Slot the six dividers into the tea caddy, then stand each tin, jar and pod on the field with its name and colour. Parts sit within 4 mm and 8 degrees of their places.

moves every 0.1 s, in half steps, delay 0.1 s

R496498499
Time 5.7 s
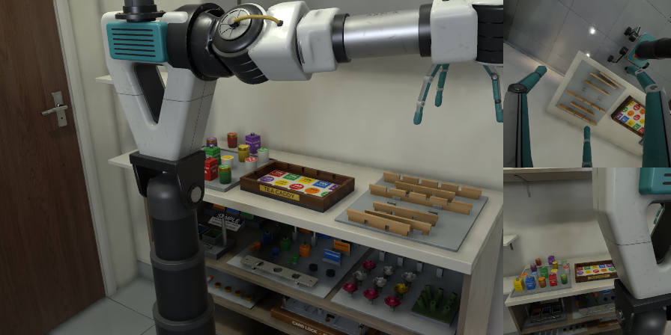C521 R608570508500600500416500555175t500404700i583548700m417548700e586514420

R496504504t500506500i495497500m505497500
R496514513500498500500t500512500i490494500m510494500
R499532528500490500500t500512500i490494500m510494500
R498550541500480500500t500511500i491495500m509495500
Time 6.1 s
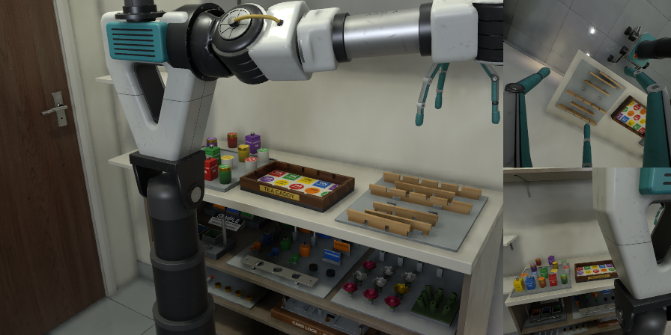C521 R608573510500600500415500553157t500415700i573542700m427542700e587513422

R497556548500470500500t500511500i490495500m510495500
R498554547501462499500t500511500i491495500m509495500
R497548543501458499500t500511500i491495500m509495500e512500532
R496546537501456499500t500511500i491494500m509494500e512510529
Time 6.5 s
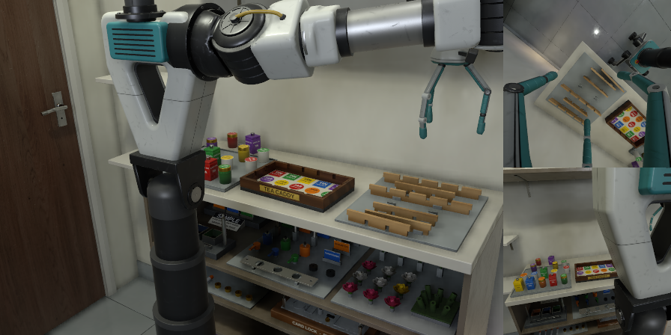C521 R608583518500600499406500534130t500430700i562536700m438536700e589510429

R498542536501454499500t500511500i491494500m509494500
R499540534500454500500t500511500i490494500m510494500
R499540534501454499500t500511500i490495500m510495500
R496540534500456500500t500511500i490495500m510495500
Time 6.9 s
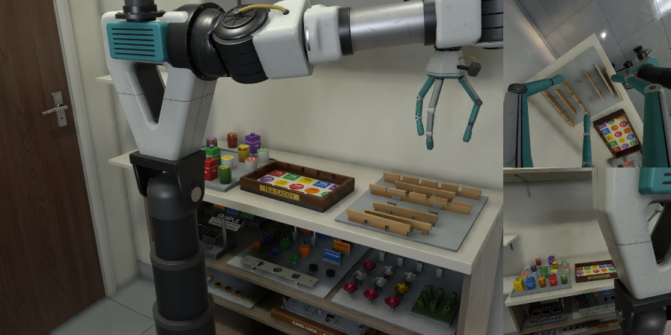C521 R609591525500600499400500506101t500444700i550529700m450529700e591511435

R496540534501456501500t500512500i490494500m510494500
R498538536503454500500t500512500i490494500m510494500
R498540536501454499500t500512500i490494500m510494500
R498540533501454499500t500512500i489494500m511494500
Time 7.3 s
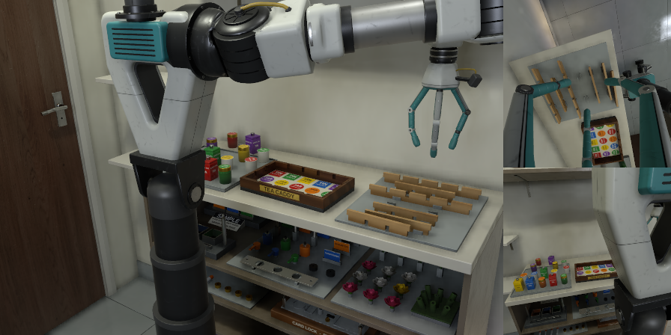C521 R609599531500600500402500478071t500460700i537521700m463521700e593511442

R496540534500454500500t500512500i489494500m511494500
R496540534500454500500t500513500i489494500m511494500e507502541
R498540533500454500500t500513500i489494500m511494500e505500539
R499540534501456499500t500506500i489494500m511494500e505504539
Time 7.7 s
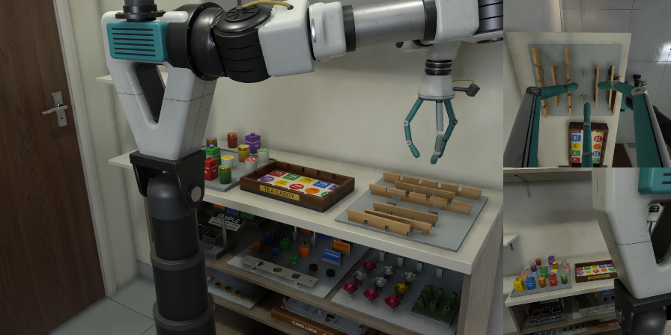C521 R609606537500600499413499451038t500477700i523514700m477514700e594511450

R499540534501456499500t500505500i495497500m505497500e504504541
R498542536501456499500t500502499i499499499m501499499
R498550541500456500500t500509498i492495497m508495497
R497560548500456500500t500501500i498499500m502499500
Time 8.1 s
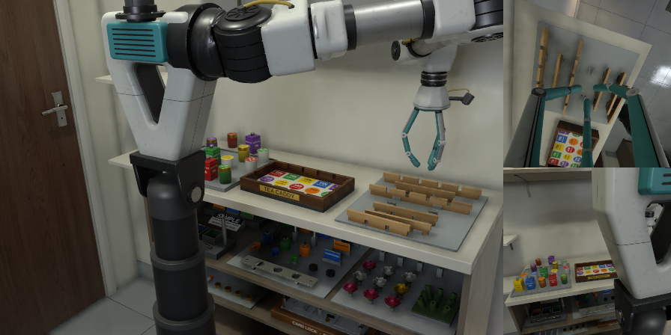C521 R609615544500600499429500429024t500483699i516510699m484510699e595512458

R499568552501466501500t500498501
R499572550503478500500t500496501
R498564538
R497550524501496499500
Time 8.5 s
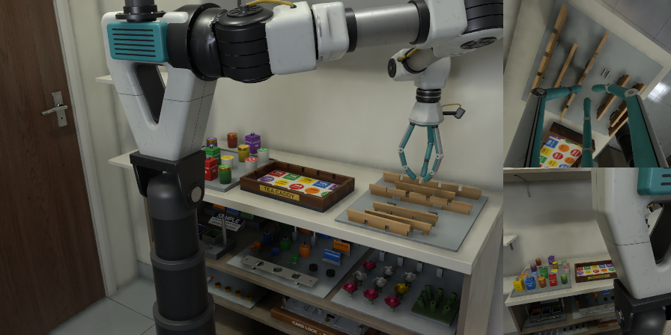C521 R610629553500600500442499418023t500482700i516509700m484509700e595517470

R496532513e497510524
R496518504e498504514
Re500506506
hold
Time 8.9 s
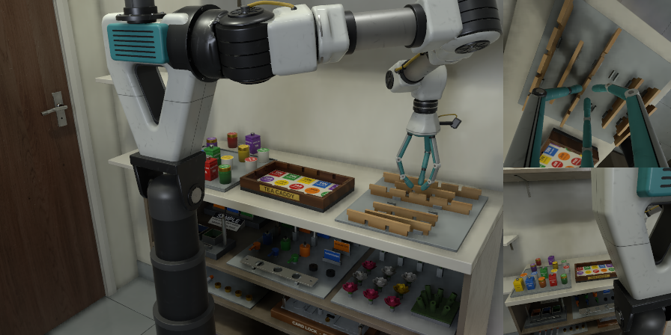C521 R610632554500600500443500418023t500482700i516509700m484509700e595518473

R499498499
hold
hold
hold
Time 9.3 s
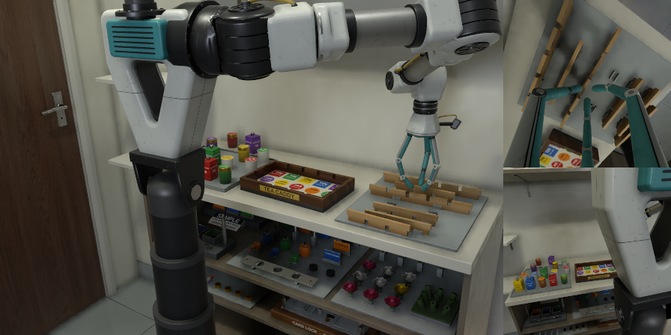C521 R610632554500600500442500418023t500482700i516509700m484509700e595518473

hold
hold
R496496499
R494494497
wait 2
R496496499
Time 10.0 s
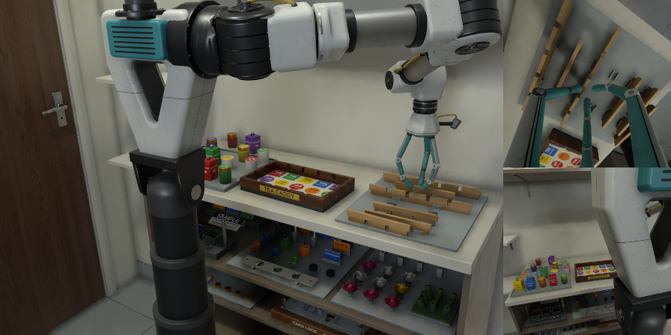C521 R609632554500600500442500418023t500482700i516509700m484509700e595518473

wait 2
R499506501
R499516504
R499526504
R500530503
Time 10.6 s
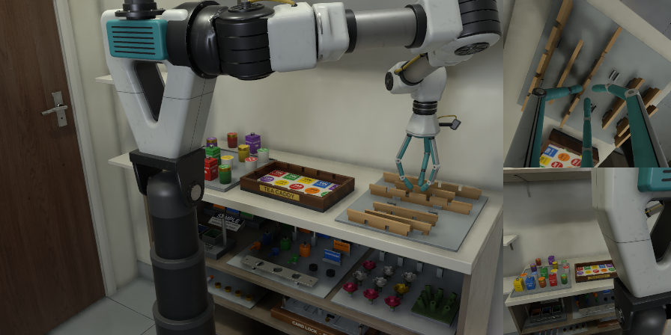C521 R610634555500600500442500418023t500482700i516509700m484509700e595519474

R499526501
R497520500t500503500i498498500m502498500
R496512499t500505500i496497500m504497500
Rt500505500i496497500m504497500
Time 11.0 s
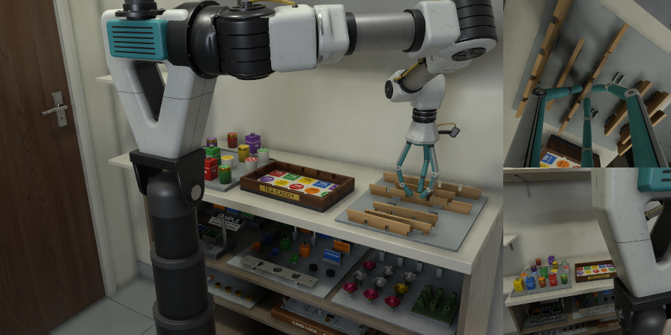C521 R610639555500600500442500418021t500483700i515508700m485508700e594522475

R497502497t500505500i495498500m505498500
Rt500505498i494497498m506497498
Rt500519492i477487489m523487489
Rt500531485i464478478m536478478
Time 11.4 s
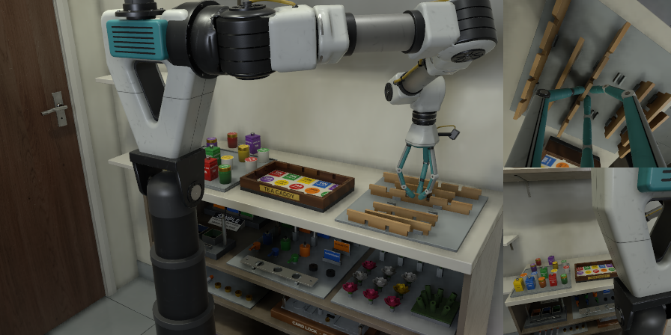C521 R610640555500600500442500418009t500489699i508506699m492506699e594522475

Rt500532484i467477479m533477479
R496494499t500532485i469477480m531477480
R496482499t500533484i467474478m533474478
R496468499t500535483i465473476m535473476
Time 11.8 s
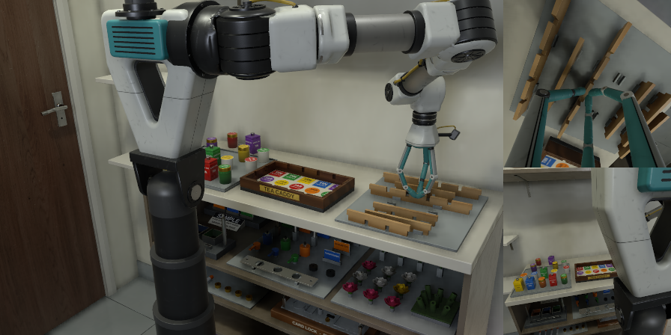C521 R610640555500600500442500418002t500491697i504506697m496506697e594522475

R494448500
R490436502t500534483i466472476m534472476e500468492
R470438513
R445448526t500534484i467472477m533472477
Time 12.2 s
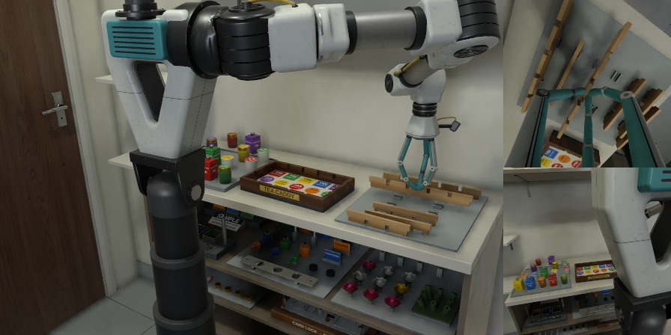C521 R609631555500600500442500418002t500491697i504505697m496505697e595517473

R416464543
R397478553500502500500
R386488559e488490562
R382490561500504500500t500534484i468472478m532472478
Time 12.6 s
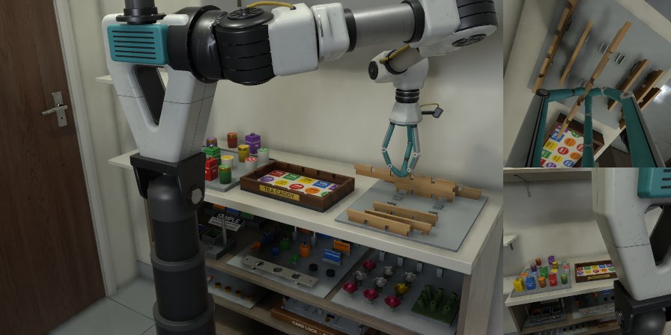C521 R595625563500600500442500419002t500491697i504505697m496505697e593514480

R382492561
R380494559500504500500i469472479m531472479
R381494558e474498574
R381492558501504501500t500533484i470472479m530472479e470494575
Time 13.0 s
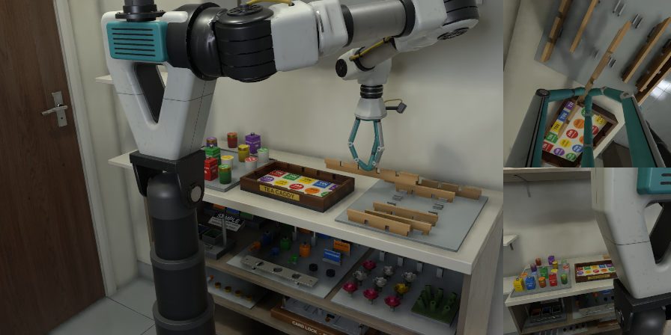C521 R574625574501600500440500420002t500491698i504505697m496505697e589513494

R383492559
R383492559501504501500i472473480m528472480
R383492559
R387494557500502500500i471472480e452502581
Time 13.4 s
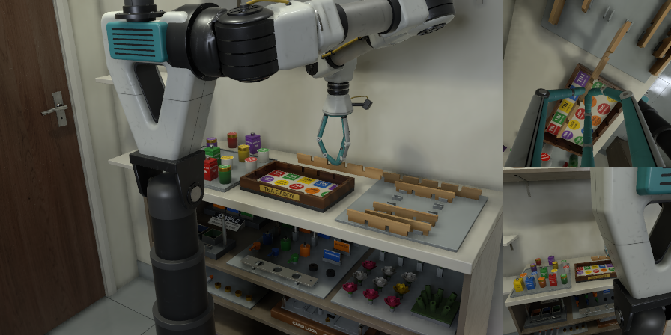C521 R553624585500600500439500421001t500490698i504504697m496504697e583513508

R399502550
R416508540
R441516527i464477476m536477476
R463520518
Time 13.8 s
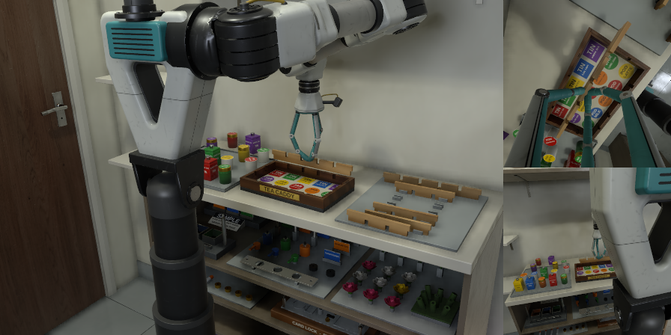C521 R537625594500600500438500421001t500490698i504504697m496504697e575514520

R481520507
R492516503
R496512499m536477477
Ri465477477
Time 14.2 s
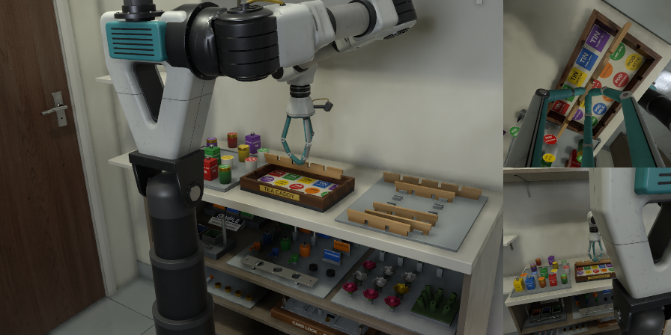C521 R533628595500600500438500421002t500490697i503505697m496505697e573517522

R497504497
Rm535477477
Rt500533485
hold
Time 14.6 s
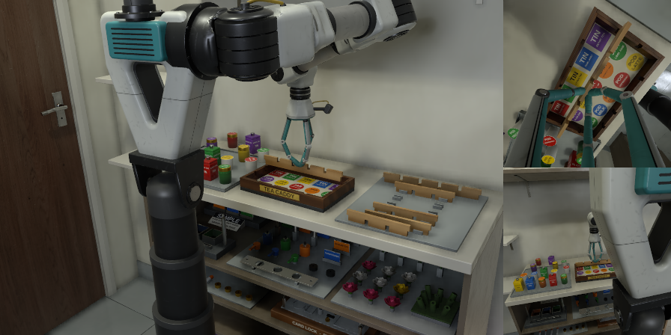C521 R533629595500600500438500421002t500490697i503505697m496505697e574517522

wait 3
Rt500532485
hold
hold
R497500500t500533485
R497504503497500500500
R497508506
R499510504
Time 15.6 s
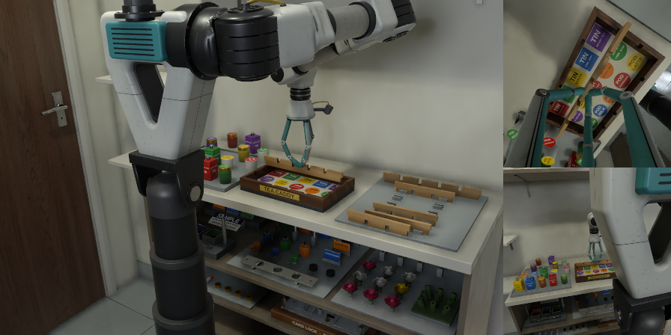C521 R533630596500600499438499421002t500490697i503505697m496505697e573518523

R499510501t500532485
R499510499
R496510499
R497512500t500533485
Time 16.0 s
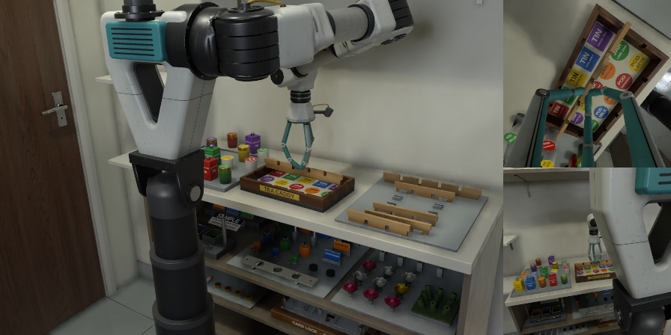C521 R534632596500600499438499421002t500490697i503505697m496505697e572520524

R497512500e497506503
R499512499e497502503
R499512499e499504501
R497510500
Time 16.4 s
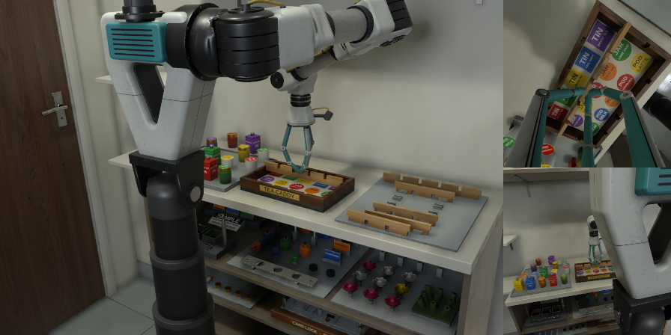C521 R534635596500600499438499421002t500490697i503505697m496505697e572520524

R496512499t500532485
R496512499
R499512499
R499512499t500533485
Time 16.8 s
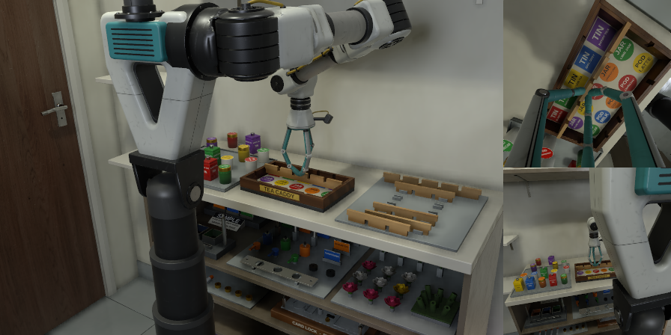C521 R534638596500600499438499421002t500490697i503505697m496505697e572522525

R497512500
R497508500
hold
Rt500532485
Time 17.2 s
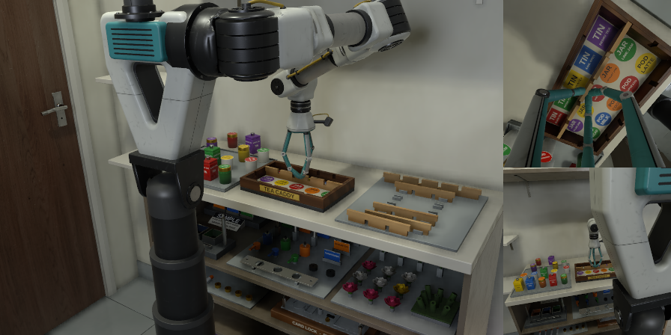C521 R534639596500600499438499421002t500491697i503505697m497505697e571523525

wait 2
R497500500
R497498500t500525489i473482484m527482484
Rt500509497i490494496m510494496
Rt500499500i501500500m499500500
Rt500499500i501500500m499500500
Rt500498500i501500500m499500500
Rt500498500i501500500m499500500
Rm499500500
Ri501500499m499500499
R497494497t500501499m499500499
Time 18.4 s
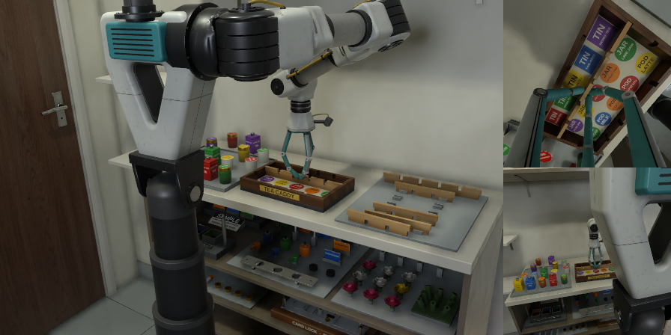C521 R534639596500600499438499421009t500486698i506507697m494507697e571523525

R497484497t500502499
R497470497t500502500
R507456495
R524448492t500497501i506502501m495502501
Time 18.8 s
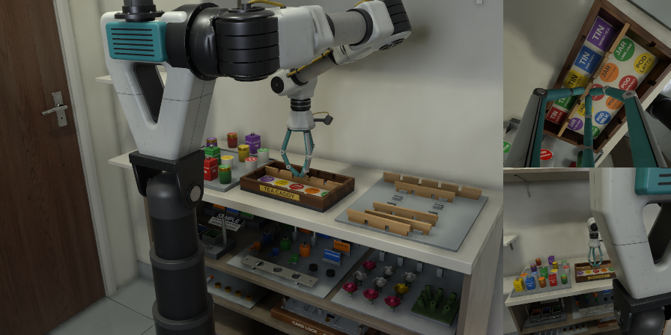C521 R534636596500600499438499421008t500488697i507507697m493507697e572521524

R553454489500510500500t500495501i507502502m493502502
R576468484500520500500t500495501i507502502m493501502e530480460
R580482483500530500500t500496502
R570492485500538500500t500498501i502500501m498500501
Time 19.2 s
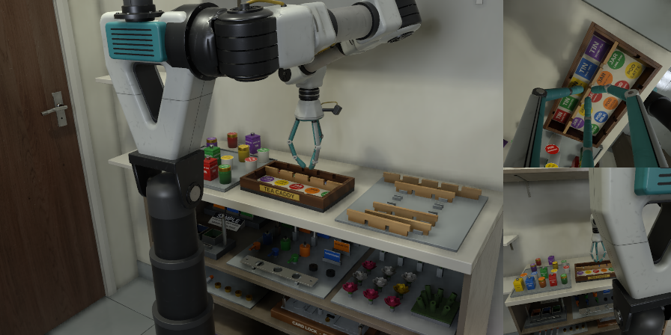C521 R544629594500600499432499426020t500484698i514509699m486509699e578517517

R555494490499542499500
R546496490499546499500
R538496494499546499500m499500500
R534498492500546500500e510496482
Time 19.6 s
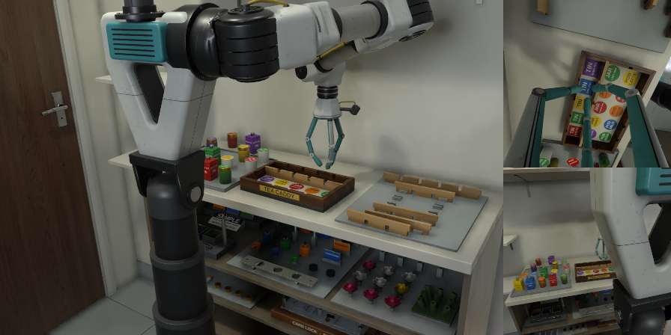C521 R554629592499600499416499446023t500482699i515509699m485509699e580517513

R531496493500544500500
R531496493500544500500
R531498493500546500500
R531498493499546499500
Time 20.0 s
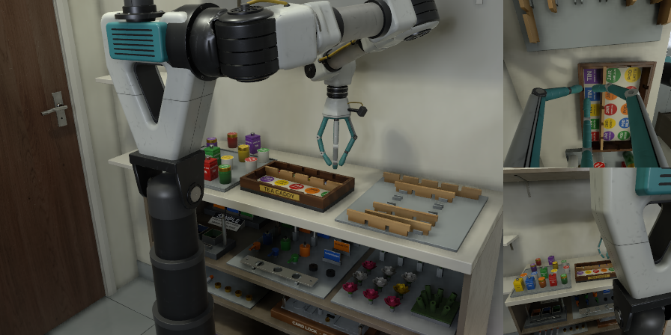C521 R560628591499600499404499472023t500482699i515509699m484509699e582516510

R531498493499546499500
R529496494500546497500
R531496493501546499500e508496485
R531496493501546499500
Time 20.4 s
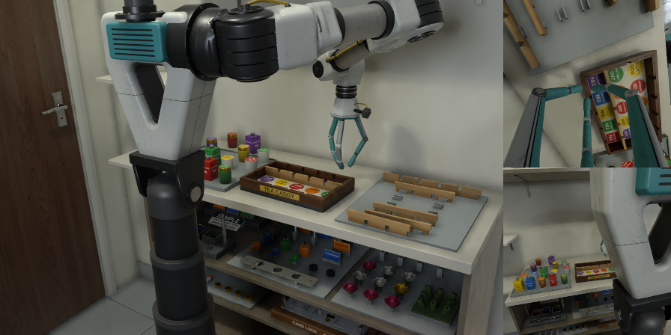C521 R566628589499600499400499500023t500482699i515509699m484509699e583516508

R531496493500546500500
R529498494500544500500
R529498494500544500500
R529498491500546500500
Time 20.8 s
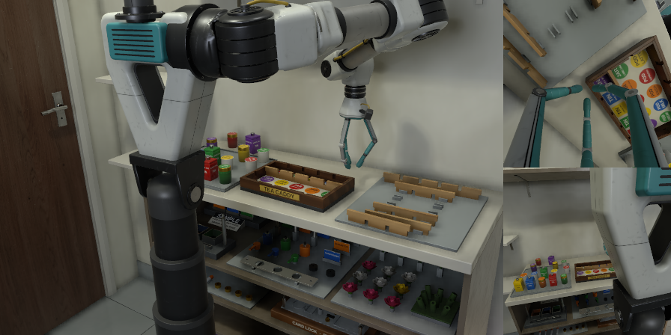C521 R572628588499600500404499528023t500482699i515509699m484509699e584516505

R529496491500546500500e505500491
R529496491499546499500e504500493
R529496494499546499500e503500494
R529498494499546499500e504502490
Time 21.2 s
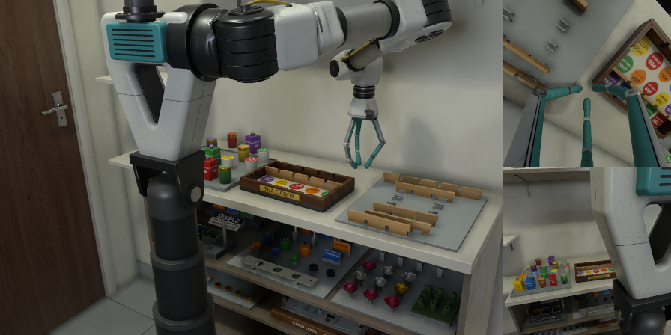C521 R578628587499600499416499554023t500482699i515509699m484509699e585516504

R531498493501544499500e504498493
R531496493501544499500e504498493
R531496493500546500500
R529496494500546500500
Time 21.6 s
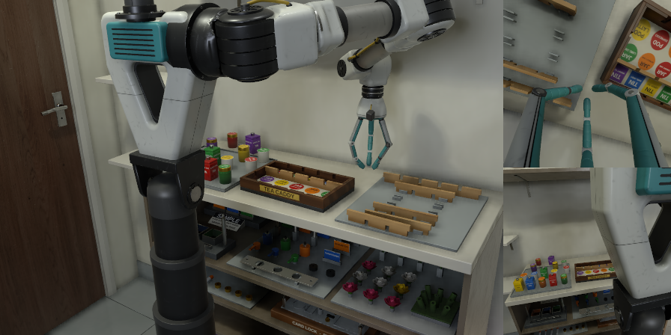C521 R584628586499600500434499575023t500482699i515509699m484509699e586515502

R529496494500546500500
R529496494500546497500
R531496493500546497500
R529496491500544500500
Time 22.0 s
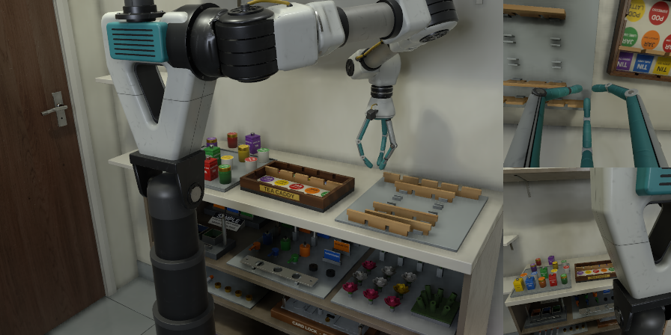C521 R590628585499600500459500591023t500482699i515509699m484509699e587516501

R529496491500544500500e503504497
R531496493500546500500
R529496494499546499500
R529496494499546499500
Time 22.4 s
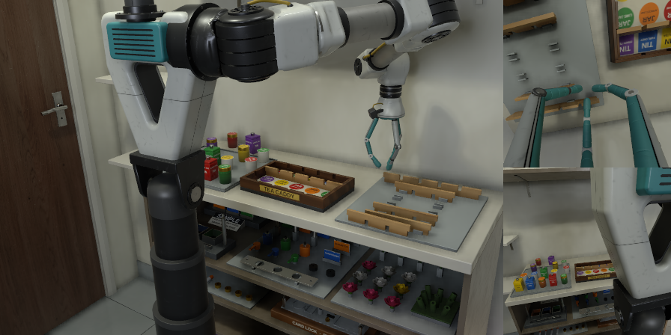C521 R596628584499600500486500599023t500482699i515509699m484509699e587516500

R529498494501546499500e501504499
R531498493501546499500
R532496491501546499500
R534496492499544499500
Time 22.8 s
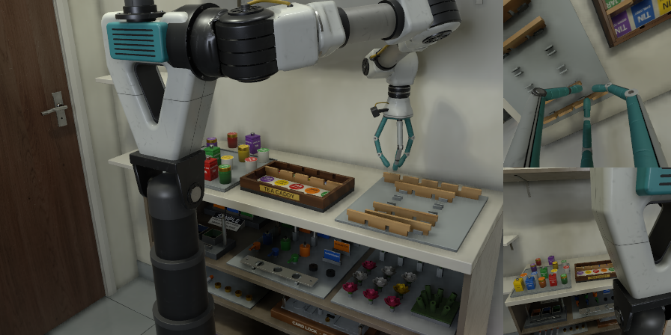C521 R602628583500600500514500599023t500482699i515509699m484509699e587516499

R538496491499544499500e497502503
R541496491500544500500
R553496489501544499500
R563498487500542500500
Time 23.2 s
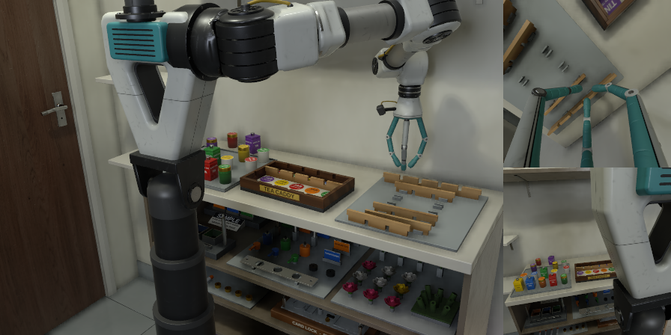C521 R609628581500600500541500591023t500482699i515509699m484509699e587517499

R571504486499532499500
R571510486499522499500
R556516488
R536518489
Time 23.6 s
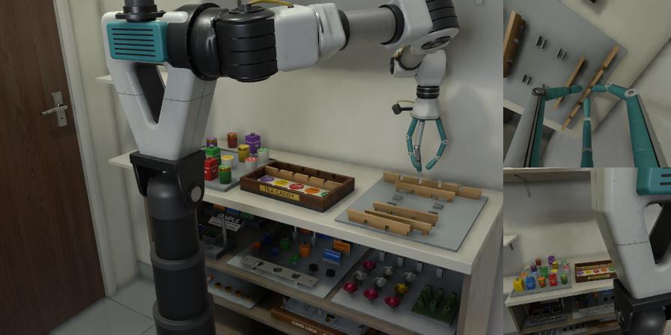C521 R622629579500600499557501582023t500482699i515509699m484509699e587521501

R517514493e494516513
R504510496
hold
hold
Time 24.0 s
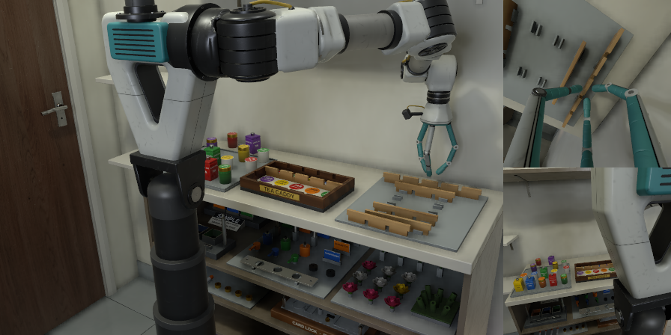C521 R626632578500600499558500582023t500482699i515509699m484509699e586523502

R496498499
hold
hold
R497506500
R496514502
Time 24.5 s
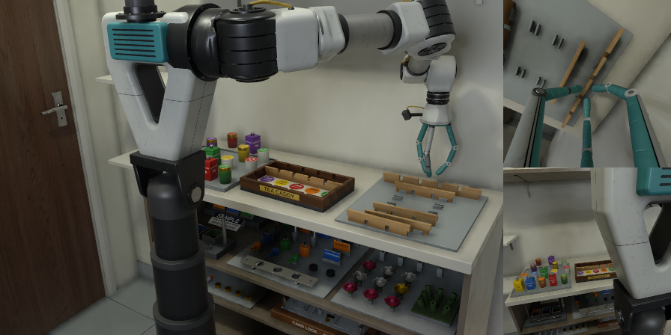C521 R626633578500600499558500582023t500482699i515509699m484509699e586523503

R496524502
R497528503503500500500
R497526500
R496518499t500502500i498499500m502499500
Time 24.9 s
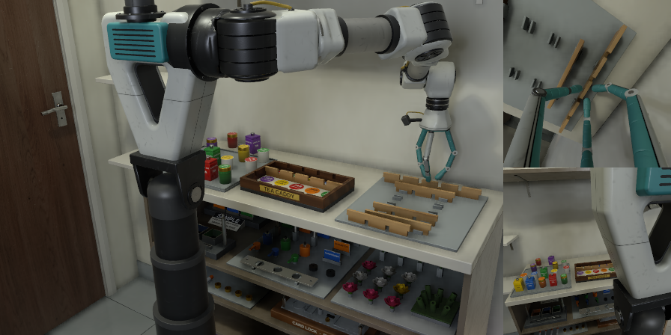C521 R626638578500600500558500582023t500482699i515509699m484509699e585526504

R496508499t500504500i496497500m504498500
R496504499t500504500
Rt500504500i496497500m504498500
Rt500504500i496498500m504498500
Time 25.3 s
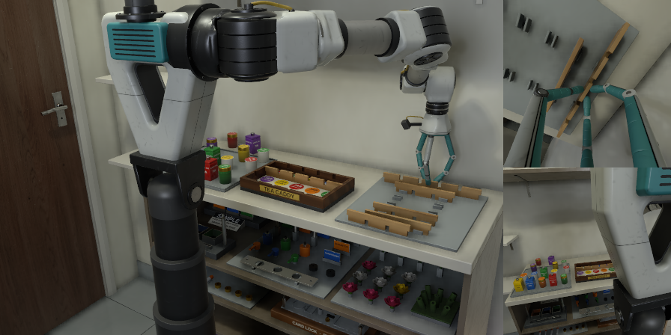C521 R626640579500600501558499582014t500487699i511506699m488507699e585528504

Rt500506498i492495497m508496497
Rt500520491i474485487m525485487
Rt500533484i461476476m538477477
R496494499i468478479m531478481
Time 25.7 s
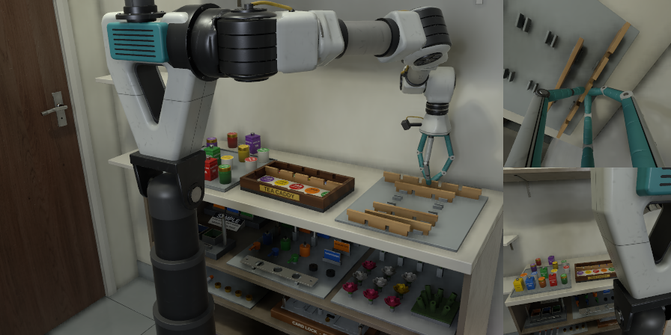C521 R626640578500600501558500582002t500490698i504505697m496505696e585528504

R496482499t500533484i467476478m532477480
R496468499i467475478m534477478
R491450498
R483440498i467474477m535477477e507464490
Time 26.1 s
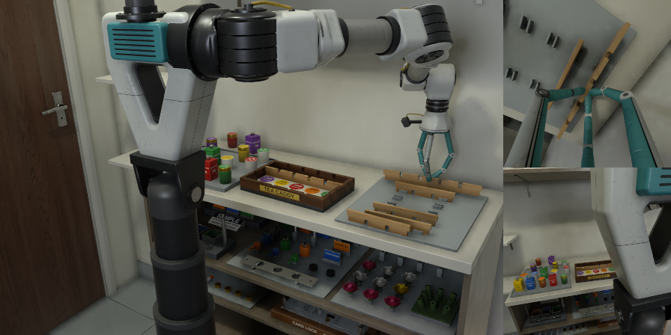C521 R626636578500600501558500582002t500491697i504505697m497505696e586525503

R456442501
R424454504
R393472506i463476475
R376482507499502501500
